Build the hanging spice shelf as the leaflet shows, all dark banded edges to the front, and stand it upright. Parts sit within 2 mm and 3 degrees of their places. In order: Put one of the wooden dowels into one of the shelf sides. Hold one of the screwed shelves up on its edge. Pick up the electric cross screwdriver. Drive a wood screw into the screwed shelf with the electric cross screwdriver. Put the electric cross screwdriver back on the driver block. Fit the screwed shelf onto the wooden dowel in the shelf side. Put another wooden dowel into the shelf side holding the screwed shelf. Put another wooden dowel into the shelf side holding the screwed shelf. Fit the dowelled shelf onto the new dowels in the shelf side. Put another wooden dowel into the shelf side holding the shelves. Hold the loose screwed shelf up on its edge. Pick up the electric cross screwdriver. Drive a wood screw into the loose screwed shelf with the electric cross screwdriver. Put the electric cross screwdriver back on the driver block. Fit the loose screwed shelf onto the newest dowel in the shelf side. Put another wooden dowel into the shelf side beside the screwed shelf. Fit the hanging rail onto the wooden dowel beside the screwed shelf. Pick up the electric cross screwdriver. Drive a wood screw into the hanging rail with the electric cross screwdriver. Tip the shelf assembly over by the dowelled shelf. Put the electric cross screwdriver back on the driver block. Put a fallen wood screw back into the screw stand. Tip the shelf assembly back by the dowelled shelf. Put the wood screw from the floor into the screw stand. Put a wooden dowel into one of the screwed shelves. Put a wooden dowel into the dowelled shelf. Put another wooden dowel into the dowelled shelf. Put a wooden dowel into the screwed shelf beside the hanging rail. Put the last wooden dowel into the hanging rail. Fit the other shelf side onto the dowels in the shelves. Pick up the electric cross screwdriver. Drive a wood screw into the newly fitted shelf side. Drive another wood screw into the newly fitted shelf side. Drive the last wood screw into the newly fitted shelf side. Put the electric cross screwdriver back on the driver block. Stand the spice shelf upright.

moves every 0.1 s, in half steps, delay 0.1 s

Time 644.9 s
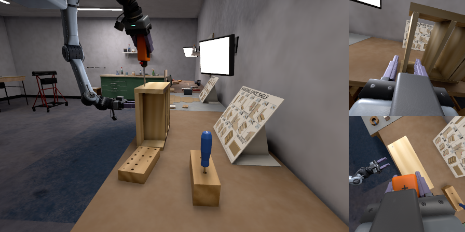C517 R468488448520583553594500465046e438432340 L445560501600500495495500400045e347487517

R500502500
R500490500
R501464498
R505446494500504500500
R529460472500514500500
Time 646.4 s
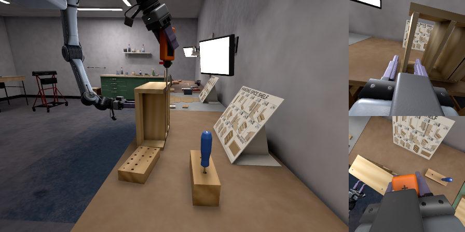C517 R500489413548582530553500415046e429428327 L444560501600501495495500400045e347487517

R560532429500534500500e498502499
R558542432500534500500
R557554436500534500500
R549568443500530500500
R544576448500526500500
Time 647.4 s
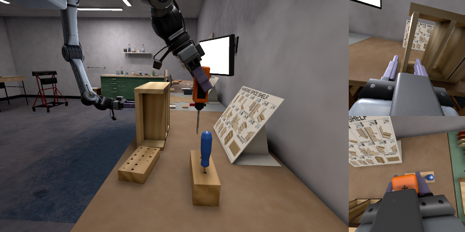C517 R527524381557582501502500400046e431441337 L444560501600501495495500400045e347487517

R513564486500506500500e505526531
R504538495
hold
R500500500498500499500
hold
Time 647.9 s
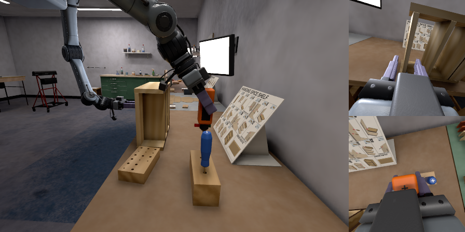C517 R529535379557582499498500400046e432445341 L444560501600501495495500400045e347487517

hold
hold
hold
R498504504
R500510504
R500512504
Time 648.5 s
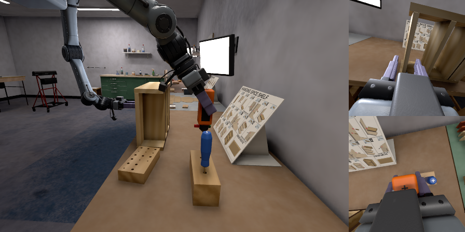C517 R529537379557582498498500400046e432446342 L444560501600501495495500400045e347487517

R500510504
R500510504
R500512500
R501514498
R500514500
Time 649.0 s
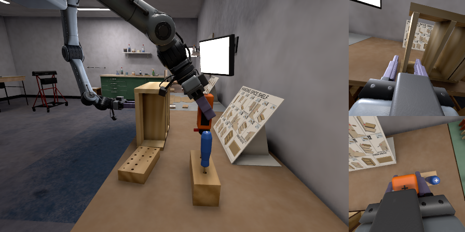C517 R529540380557582498498499400046e432447344 L444560501600501495495500400045e347487517

R501512503
R500512500
hold
hold
hold
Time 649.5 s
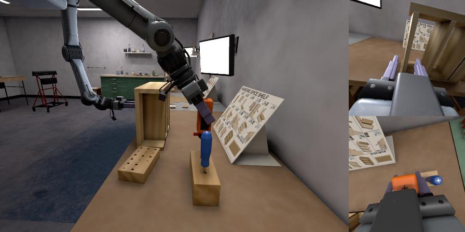C517 R529543380557582498498499400046e432449346 L444560501600501495495500400045e347487517

R502516501 L500478513501486498500
R502536501 L501458527501470498500
R499542502 L496452531498466499500
R499538502503500499500 L497454530498468499500
R499530502 L500472520500480500500
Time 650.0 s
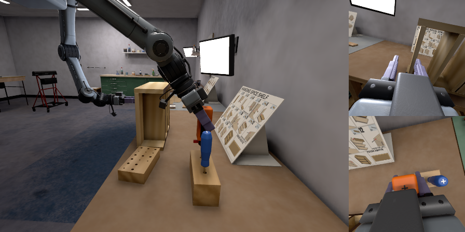C517 R529552380557582498498500400046e432453352 L444550508598500518518500402045e340486517

R499518502 L499490506
R501506503 L499498502501498498500
R501502503500500500524
hold
hold
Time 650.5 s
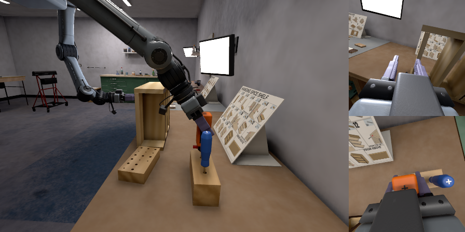C517 R529554380557582498498499400046e432454354 L444549508598499521521500402045e340486516

hold
hold
hold
hold
R498502499
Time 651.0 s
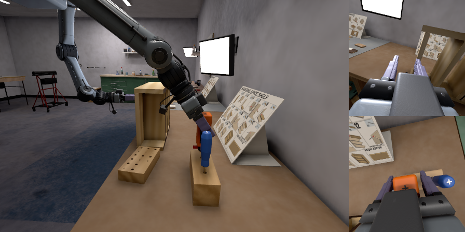C517 R529554380557582499498500400070e432454354 L444549508598499521521500402045e340486516

hold
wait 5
R497496501
R479470501e493480455
R459440498
R449426496502500501500 L501500498
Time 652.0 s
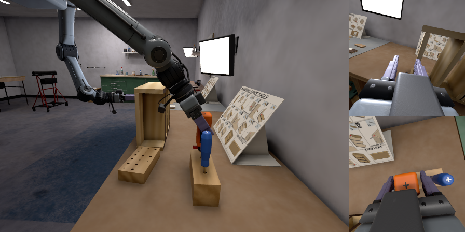C517 R526550381557582499498500400070e430450344 L444549509598499521521500402045e340486516

R445428501504500500500
R435430503511496494500
R425434500519494491500e439460408
R417436499525492490500e432456410
R417434503527490489500e424454418
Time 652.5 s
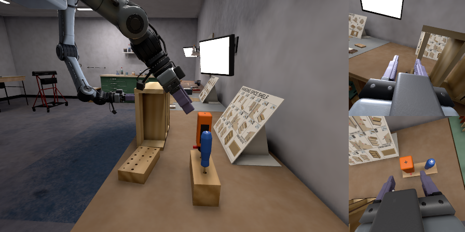C517 R508530380561579509501510401070e416440321 L444549508598499521521500402045e340486516

R414434504527490489500e424450427
R421438503527492489500
R451462501517494492500
R484486501506498496500
hold
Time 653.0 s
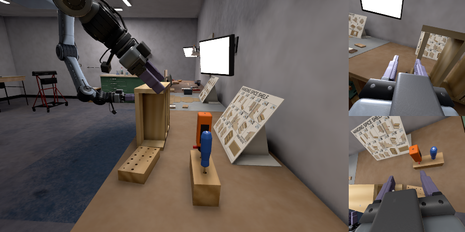C517 R490516381566570528509529405070e402431308 L444549508598499521521500402045e340486516

hold
hold
hold
B499498495
B496494482
